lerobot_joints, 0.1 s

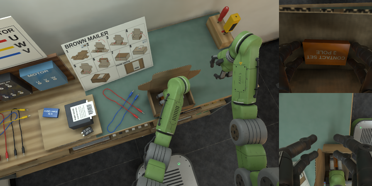R joints 12 0 85 34 120 150 -74, 550 -296 220, 9 0 -100, -100 0 -9, 30, tips 18 -23 147, 18 23 147, -18 23 146, -18 -23 146. L joints -33 23 14 66 135 123 80, 521 -78 21, 7 0 -100, 0 100 0, 96, tips 18 56 147, 18 -55 146, -18 -55 147, -18 56 146. Torso joints 771. Base. Camera 259 161 1092, 30 -8 -95, -26 -97 0
{"right_j1.pos": 12.3, "right_j2.pos": -0.2, "right_j3.pos": 84.9, "right_j4.pos": 33.7, "right_j5.pos": 119.5, "right_j6.pos": 149.6, "right_j7.pos": -73.5, "right_grip.pos": 24, "right_thumb_x.pos": 18.4, "right_thumb_y.pos": -22.8, "right_thumb_z.pos": 146.7, "right_index_x.pos": 18.4, "right_index_y.pos": 23.0, "right_index_z.pos": 146.8, "right_middle_x.pos": -18.4, "right_middle_y.pos": 23.1, "right_middle_z.pos": 146.4, "right_ring_x.pos": -18.4, "right_ring_y.pos": -23.0, "right_ring_z.pos": 146.4, "left_j1.pos": -33.1, "left_j2.pos": 23.3, "left_j3.pos": 13.7, "left_j4.pos": 66.0, "left_j5.pos": 134.9, "left_j6.pos": 123.3, "left_j7.pos": 80.0, "left_grip.pos": 76, "left_thumb_x.pos": 18.5, "left_thumb_y.pos": 56.1, "left_thumb_z.pos": 146.8, "left_index_x.pos": 18.4, "left_index_y.pos": -55.5, "left_index_z.pos": 146.5, "left_middle_x.pos": -18.4, "left_middle_y.pos": -55.0, "left_middle_z.pos": 146.8, "left_ring_x.pos": -18.4, "left_ring_y.pos": 55.6, "left_ring_z.pos": 146.4, "t1.pos": 770.7, "forward.pos": 0.0, "left.pos": 0.0, "turn_left.pos": 0.0}

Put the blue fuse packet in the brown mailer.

{"right_j1.pos": 12.3, "right_j2.pos": -0.3, "right_j3.pos": 84.9, "right_j4.pos": 33.7, "right_j5.pos": 119.5, "right_j6.pos": 149.6, "right_j7.pos": -73.5, "right_grip.pos": 24, "right_thumb_x.pos": 18.5, "right_thumb_y.pos": -23.7, "right_thumb_z.pos": 146.5, "right_index_x.pos": 18.4, "right_index_y.pos": 23.7, "right_index_z.pos": 146.3, "right_middle_x.pos": -18.4, "right_middle_y.pos": 23.6, "right_middle_z.pos": 146.8, "right_ring_x.pos": -18.4, "right_ring_y.pos": -23.6, "right_ring_z.pos": 146.4, "left_j1.pos": -33.3, "left_j2.pos": 22.3, "left_j3.pos": 15.3, "left_j4.pos": 67.3, "left_j5.pos": 133.2, "left_j6.pos": 125.8, "left_j7.pos": 78.6, "left_grip.pos": 77, "left_thumb_x.pos": 18.5, "left_thumb_y.pos": 57.1, "left_thumb_z.pos": 146.7, "left_index_x.pos": 18.4, "left_index_y.pos": -55.9, "left_index_z.pos": 146.4, "left_middle_x.pos": -18.4, "left_middle_y.pos": -55.4, "left_middle_z.pos": 146.8, "left_ring_x.pos": -18.4, "left_ring_y.pos": 55.4, "left_ring_z.pos": 146.4, "t1.pos": 770.8, "forward.pos": 0.0, "left.pos": -0.1, "turn_left.pos": 0.0}
